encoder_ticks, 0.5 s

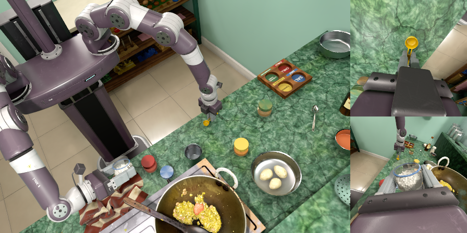R joints 2 60 42 35 -107 -85 -163, 537 5 287, -11 96 -27, 88 22 43, 65. L joints 36 70 28 62 0 19 -114, 409 440 36, 1 0 -100, -98 -22 -1, 10. Torso joints 906. Base. Camera 1008 33 1050, -56 22 -80, 55 82 -16
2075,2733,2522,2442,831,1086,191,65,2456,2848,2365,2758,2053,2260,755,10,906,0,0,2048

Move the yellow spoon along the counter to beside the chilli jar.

2075,2732,2523,2442,831,1086,190,55,2292,2723,2456,2907,2055,2150,1320,7,905,0,0,2048
